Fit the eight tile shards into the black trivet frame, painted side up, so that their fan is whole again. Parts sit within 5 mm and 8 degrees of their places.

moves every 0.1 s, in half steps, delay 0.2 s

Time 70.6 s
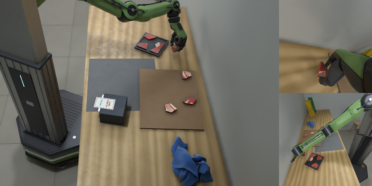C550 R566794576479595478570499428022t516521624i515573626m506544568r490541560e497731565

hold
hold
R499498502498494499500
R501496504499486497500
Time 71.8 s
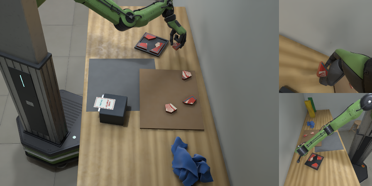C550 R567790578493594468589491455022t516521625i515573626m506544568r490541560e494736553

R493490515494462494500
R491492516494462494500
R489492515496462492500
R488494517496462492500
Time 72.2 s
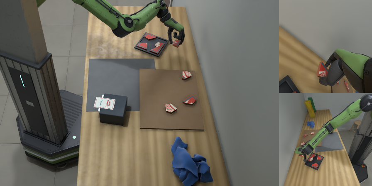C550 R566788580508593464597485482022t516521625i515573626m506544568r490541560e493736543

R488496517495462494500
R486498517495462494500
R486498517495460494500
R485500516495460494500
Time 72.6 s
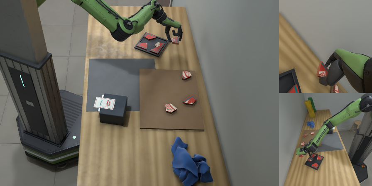C550 R565786583520591464598480506022t516521625i515573626m506544568r490541560e492734534

R485500516497462497500t499504499i501494499
R485502516497462497500
R484502518497460497500
R483504516496460499500
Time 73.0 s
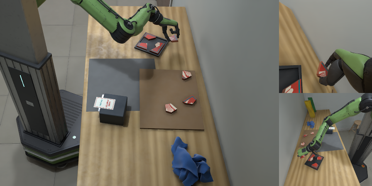C550 R562786586533589469591478534022t515521625i515573626m506544568r490541560e493729526

R483502516496462499500
R485502516496462499500
R483502516496460501500
R483502514496460501500
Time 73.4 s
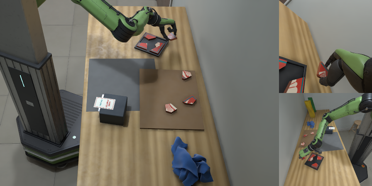C550 R559786590543588478576478561023t514520625i515572626m506544568r490541560e495722521

R481502513495462503500
R481502513495462503500
R481500513495460503500
R484500512495460503500
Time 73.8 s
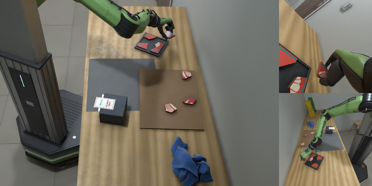C550 R557786594547587487559480579023t514520625i515572626m506544568r490541560e498714518

R482500511495462503500
R482500509494462505500t501506499i500496499
R481498509492460504500
R481498507492460504500
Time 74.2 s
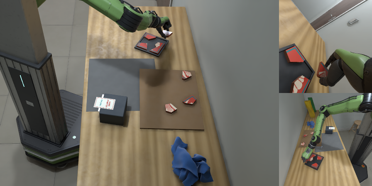C550 R553787597548588498532485594023t514520625i515572626m506544568r490541560e501706519

R479498506494462505500
R480496504494462505500
R480494504494462505500
R478494504494462505500
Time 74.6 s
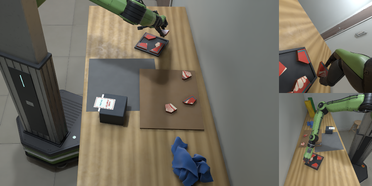C550 R549787599545589507505490599022t515521624i515573625m506544568r490541560e504698521

R479492502494462505500
R477490499494460505500
R477490499494460505500
R476490497494462505500
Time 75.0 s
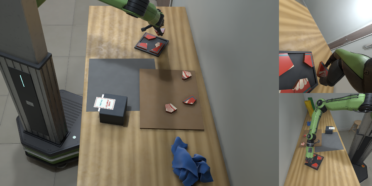C550 R544786600539591515477494597022t515521624i515573625m506544568r490541560e507692525

R476488497494462506500
R476486497494462506500
R476484497494462505500
R476484495494462505500
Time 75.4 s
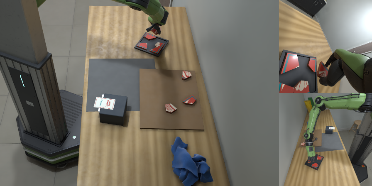C550 R539784600531593521451496587022t515521624i515573625m506544568r490541560e509686530

R475484494494460505500
R475484494494460505500
R475484494494462506500
R475484494494462506500
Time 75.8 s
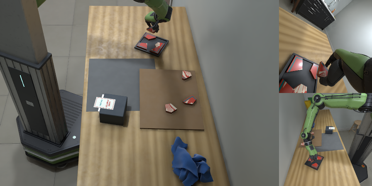C550 R534781599521594525429497571022t515521624i515573625m506544568r490541560e511681537

R476484495496462507500
R477484493496464507500
R483486495496468505500
R484490497497474503500
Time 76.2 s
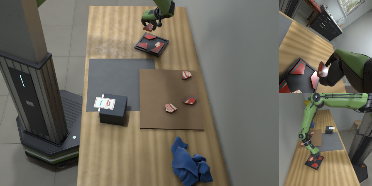C550 R529778598512596526414496551022t515521624i515573625m506544568r490541560e513677545

R488492498497482503500
R492494500497488503500
hold
hold
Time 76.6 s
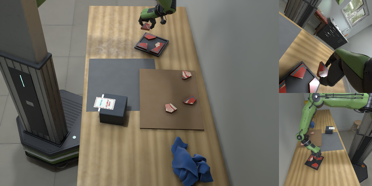C550 R525776597502597525405494531022t515521624i515573625m506544568r490541560e513675552

hold
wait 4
R498504499
R498516499e500516500
R499534502e500534500
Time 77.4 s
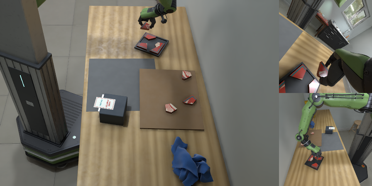C550 R524775597501597525405494529022t515521624i515573625m506544568r490541560e513674553

R501548503e500546500
R501556503e500548500
R500558500e500548500
R500552500e500548500
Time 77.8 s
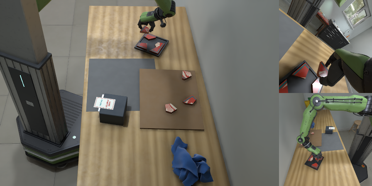C550 R524781597501597525405494529022t515521624i515573625m506544568r490541560e513680553

R501548503e500546500
R503540503e500544500
R501526503e500534500
R501510503
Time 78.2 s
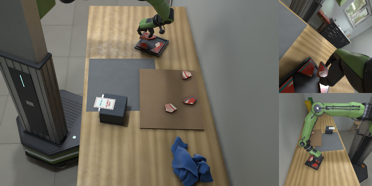C550 R524793597502597524405494529022t515521624i515573625m506544568r490541560e513691553

hold
hold
hold
hold
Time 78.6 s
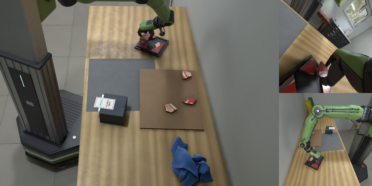C550 R524795597501597525405494529022t515521624i515573625m506544568r490541560e513695553

R499506497501498498500
R497512497502498494500
R496516499502498494500
R498516499502500492500
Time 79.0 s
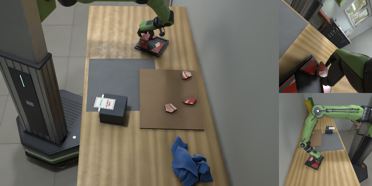C550 R524796597502597525404495528022t515521624i515573625m506544568r490541560e513695553

R500514500502500494500
R498512499500500494500
R497508501
R497506501
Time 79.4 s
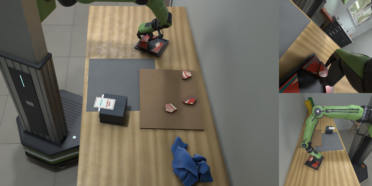C550 R524799597506596526404499528022t515521624i515573625m506544568r490541560e513695553

hold
hold
R502504501499500497500
R504504501499502497500t500503500
Rt500501500i500499500
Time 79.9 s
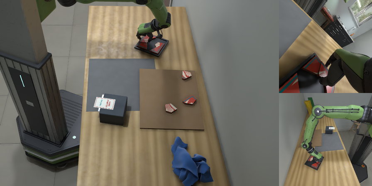C550 R524800597508596526404500528022t515521624i515572625m506544568r490541560e513695553

Rt500499500i500501500
Rt500498500i500502500
Rt500498500i500503500
hold
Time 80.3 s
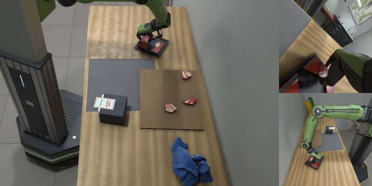C550 R524800597508596525404501528024t515520625i515573625m506544568r490541560e513695553

hold
hold
R499500502
R499486502i500503501e500484500
R499468502e500466500
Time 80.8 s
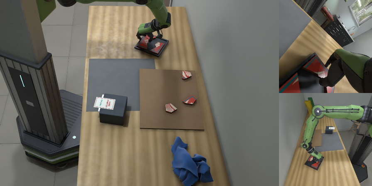C550 R524800597508596525404501528026t515518625i515574625m506544568r490541560e513695553

R500450500i500500501m500500502r500499502e500456500
R498442499i500499500m500500504r500499504e500452500
R499442497m500500504r500499504e500452500
R499450497m500500503r500500503e500454500
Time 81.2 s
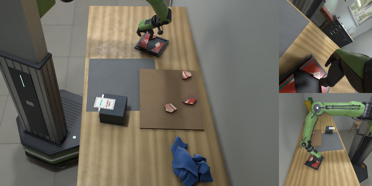C550 R524793597508596525404501529027t515518625i515577626m506544569r490541562e513690553

R499462497m500500502r500500502e500456500
R498480499
R498494499
hold
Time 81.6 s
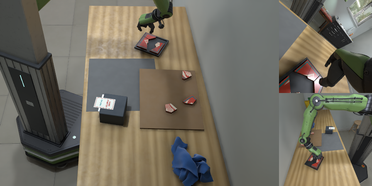C550 R524784597509596525404501529027t515518625i515576625m506544573r490540566e513680553

hold
hold
R509498492500506500500t500498500i500502500
R517500484500512500500t500489500i500510500
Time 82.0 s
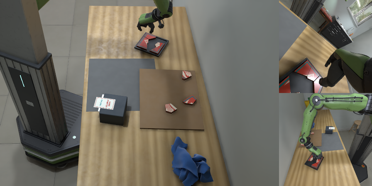C550 R524784597509596525404501529027t515518625i515576625m506544574r490540566e513679553

R529504473499520502500i500510500
R537504468497526501500
R546506460497532501500
R550506455497536501500
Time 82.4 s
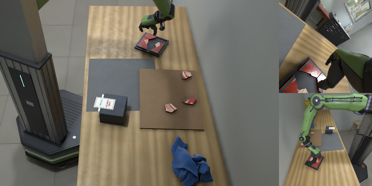C550 R527784594510596524407501536039t515510625i515584626m506544574r490540566e513680550

R551504451497538501500
R553504450497538501500
R551504449497538501500
R551504451497540501500
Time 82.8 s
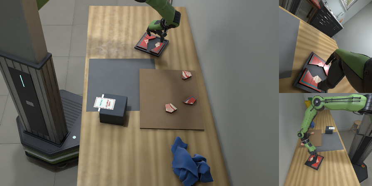C550 R539785583514597519420500560043t515507625i515586625m506544574r490540566e512684541

R549502450497538501500
R549502450498538499500
R549500450498538499500
R547500450498538499500
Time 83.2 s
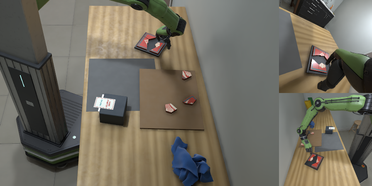C550 R550786572517598513440500580043t515507625i515586625m506544574r490540566e510689533

R546500447498538499500
R543500449498538499500
R543500449498540499500
R541500450498540499500
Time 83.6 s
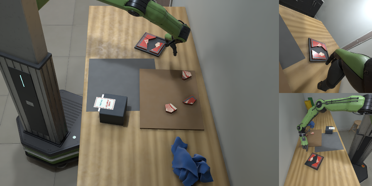C550 R559786561520598507464501593043t515507625i515586625m506544574r490540566e508692527

R539500449498538499500
R536502451498538499500
R534502450498538499500
R532506451499538497500
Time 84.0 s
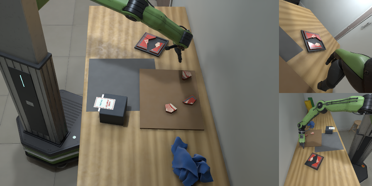C550 R568786551520598500491502600043t515507625i515586625m506544574r490540566e506696523

R529508455499538497500
R524512457499538497500
R521518458499538497500
R516522463499536496500
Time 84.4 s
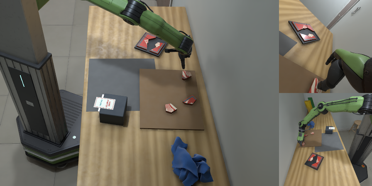C550 R573787542520598495515503599043t515507625i515586625m506544574r490540566e504698520

R511522472499532496500
R507520479499526497500
R503514484499518497500
R503510490501512498500
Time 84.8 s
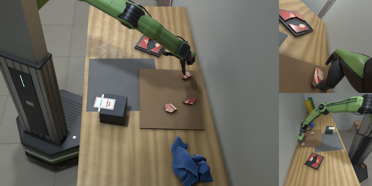C550 R577791534520597489539502592043t515507625i515586625m506544574r490540566e502701517

R503504497
hold
R500500500
hold
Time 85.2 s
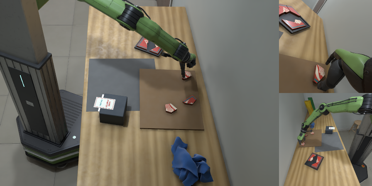C550 R577794531520597487548502588043t515507625i515586625m506544574r490540566e501702516

R500502500498500499500
R496516499495500494500
R494528498495500490500
R494532500495502488500
R497526501497502491500
R497520501498500493500
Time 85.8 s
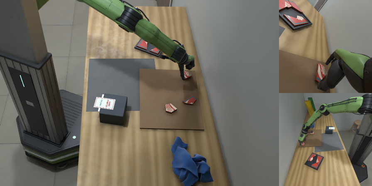C550 R577797531524596485549502587043t515507625i515586625m506544574r490540566e500704515

R499512502498500493500
hold
hold
R498500499
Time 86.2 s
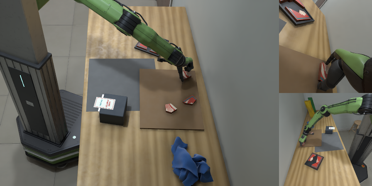C550 R577801531529594483549501587043t515507625i515586625m506544574r490540566e499707513

Rt500503500i500496500
R500500500t500504500
Rt500504500i500495500
Rt500503500i500495500
Rt500503500i500495500
